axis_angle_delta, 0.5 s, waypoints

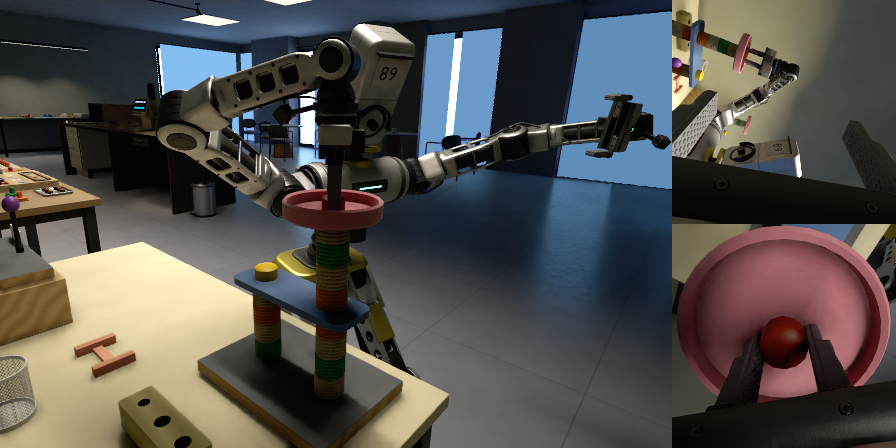R 360 -299 384, 0 0 -100, -79 61 0, 37. L 480 343 499, -1 -100 2, 14 2 99, 110. Base. Camera 873 -683 533, -77 58 -28, 60 80 2

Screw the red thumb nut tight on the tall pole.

right position: 0.0 -0.1 0.0; rotation: 0.00 0.01 1.00 57.3; gripper: 4.8
left position: 0.0 0.0 0.0
base: 0.0 0.0 0.0
